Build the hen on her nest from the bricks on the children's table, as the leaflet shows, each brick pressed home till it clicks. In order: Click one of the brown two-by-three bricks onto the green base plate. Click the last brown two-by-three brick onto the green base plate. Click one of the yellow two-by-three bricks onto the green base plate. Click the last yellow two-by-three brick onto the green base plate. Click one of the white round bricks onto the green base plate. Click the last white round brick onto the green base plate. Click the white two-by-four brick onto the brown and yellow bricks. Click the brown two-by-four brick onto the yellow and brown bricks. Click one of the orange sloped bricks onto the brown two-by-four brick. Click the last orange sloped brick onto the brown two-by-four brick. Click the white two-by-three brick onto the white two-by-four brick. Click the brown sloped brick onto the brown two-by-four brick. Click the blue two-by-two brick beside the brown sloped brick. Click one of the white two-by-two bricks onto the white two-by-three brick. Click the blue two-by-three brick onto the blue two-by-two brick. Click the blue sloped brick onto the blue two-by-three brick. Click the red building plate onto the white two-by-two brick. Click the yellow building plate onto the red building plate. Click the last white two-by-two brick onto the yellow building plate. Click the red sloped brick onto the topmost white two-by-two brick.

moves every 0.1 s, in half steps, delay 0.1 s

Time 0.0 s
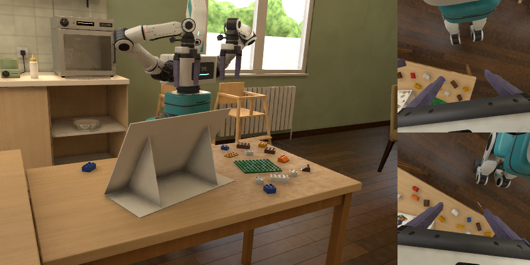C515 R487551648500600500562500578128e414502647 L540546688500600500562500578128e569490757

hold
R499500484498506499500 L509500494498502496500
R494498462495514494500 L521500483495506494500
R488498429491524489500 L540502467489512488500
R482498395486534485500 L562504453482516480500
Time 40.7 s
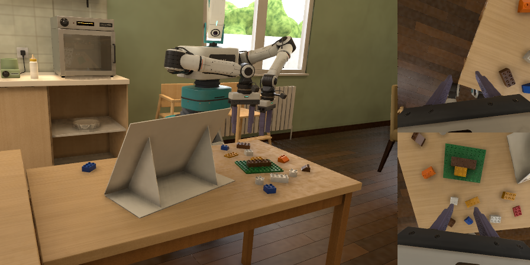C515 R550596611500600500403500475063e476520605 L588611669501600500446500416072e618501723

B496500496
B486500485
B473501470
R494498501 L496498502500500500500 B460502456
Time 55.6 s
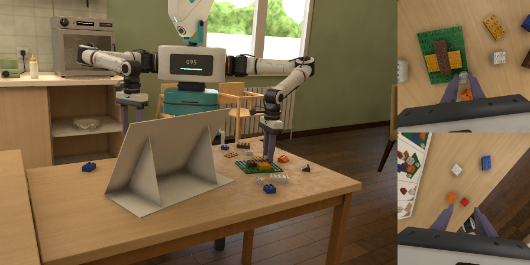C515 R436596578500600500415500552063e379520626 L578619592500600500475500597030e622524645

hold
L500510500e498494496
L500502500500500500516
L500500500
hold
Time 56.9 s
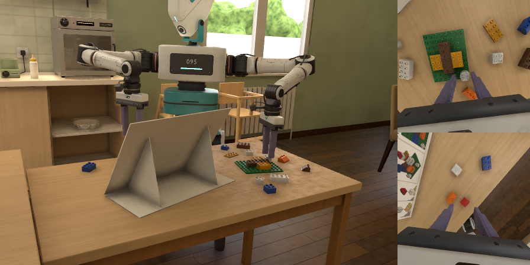C515 R436596578500600500415500552063e379520626 L576611587500600499473501596046e621521643

L468470402502488501500
L465490393500486500500e434488413
L464500390498486499500e424494413
L465502388498486499500
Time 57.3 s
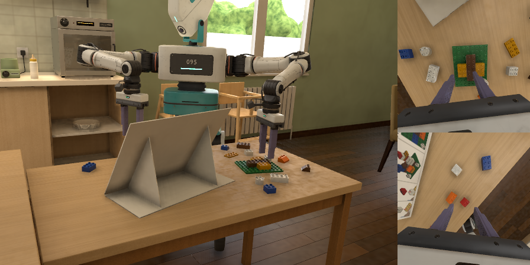C515 R436596578500600500415500552063e379520626 L569607564500600501463499593056e607518625

L464502390497488501500
L466504394497488501500
L471508407498488499500
L477510424498490499500
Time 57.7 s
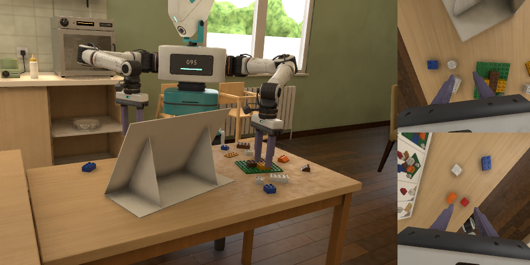C515 R436596578500600500415500552063e379520626 L561608542500600501454499589056e586524609

L486512449
L495514472496498499500
L500510486
L501504496498498499500
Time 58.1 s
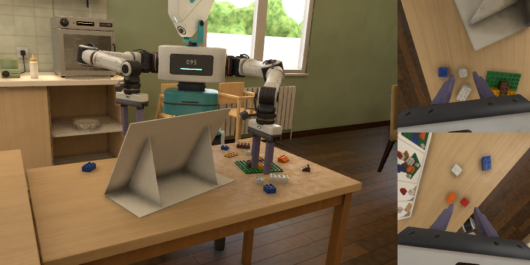C515 R436596578500600500415500552063e379520626 L559610534500600500452500587056e577528605

hold
hold
L503500499
hold
hold
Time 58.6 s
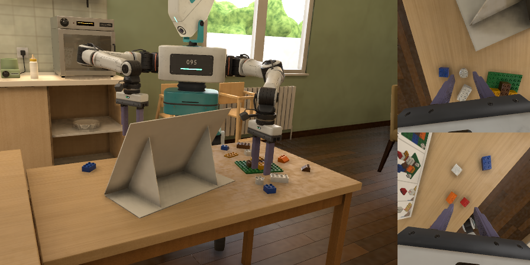C515 R436596578500600500415500552063e379520626 L559611534500600500451500587056e577528605

L502500501
hold
hold
hold
L500514500
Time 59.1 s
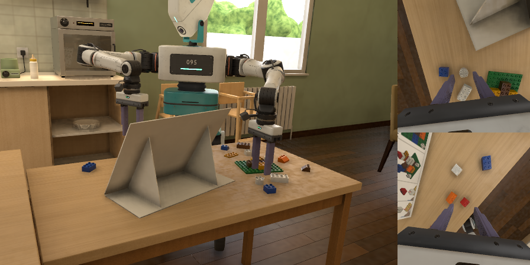C515 R436596578500600500415500552063e379520626 L559610534500600500451500587056e577528606

L500528500
L500536500
L498538499
L500530500
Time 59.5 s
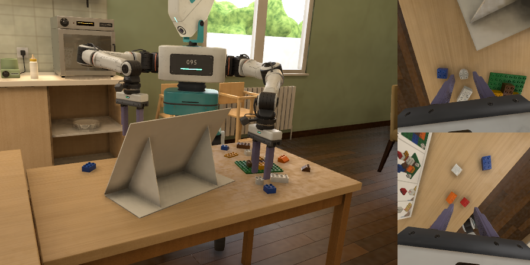C515 R436596578500600500415500552063e379520626 L559617534500600500451500587056e576532605

L500520500500500500460
L501508498500500500460
L498502499500500500460
hold
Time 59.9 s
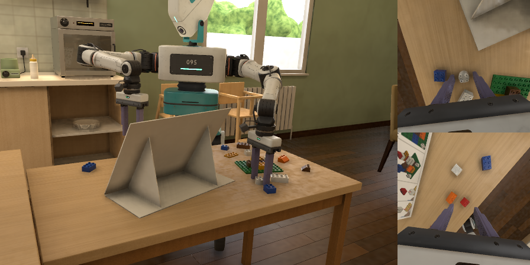C515 R436596578500600500415500552063e379520626 L559620534500600500451500587055e575534605

L500500500500500500460
L500500500500500500490
L500496500500500500490
L500480500500500500490
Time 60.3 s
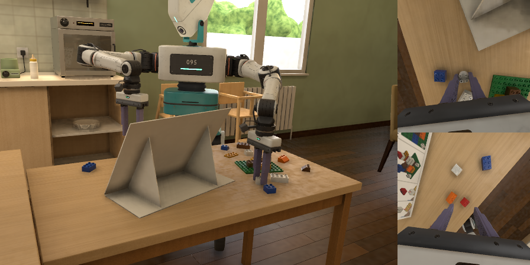C515 R436596578500600500415500552063e379520626 L559620534500600500451500587030e575533605

L502460501
L501430503
L498410511500502500500
L488422538502506501500e546436522
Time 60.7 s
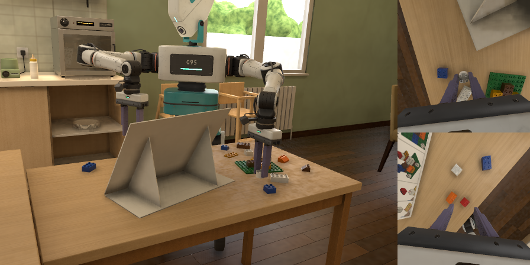C515 R436596578500600500415500552063e379520626 L559608534500600499451501587030e580525606

L484448569502510501500e565444533
L480472588502514501500
L476490602503514499500
L474500608503514499500
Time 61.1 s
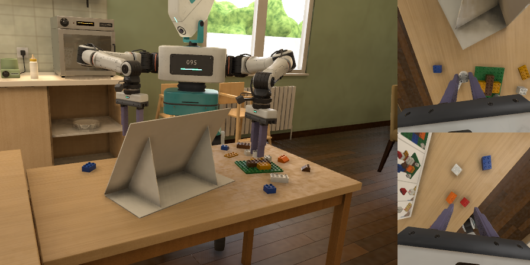C515 R436596578500600500415500552063e379520626 L555598550500600499459501591030e595515615

L473506610502516501500
L475514607503516502500
L477524601504514501500e529498525
L480538578503512499500
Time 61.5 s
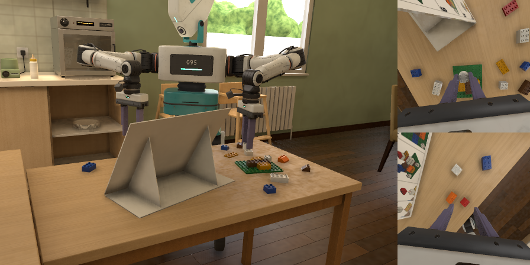C515 R436596578500600500415500552063e379520626 L549600574500600499470501595030e604513623

L488550550503508499500
L493548524502504501500
L497534508
L501518503
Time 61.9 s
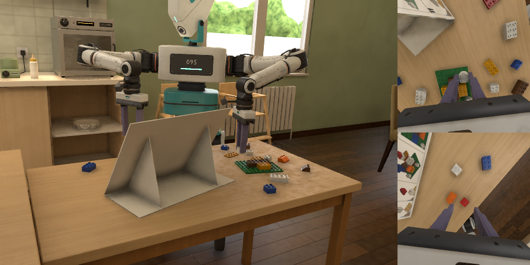C515 R436596578500600500415500552063e379520626 L547610583500600500475500597030e605517623

hold
hold
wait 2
L498500499
hold
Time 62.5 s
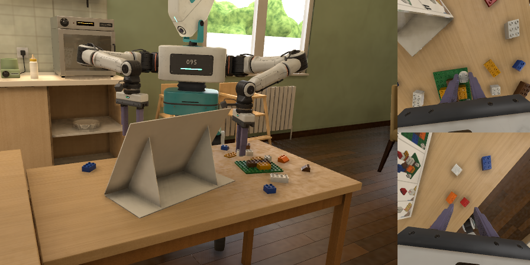C515 R436596578500600500415500552063e379520626 L547611584500600500475500597030e605517623

L498500499
hold
hold
L500504500
L500510500
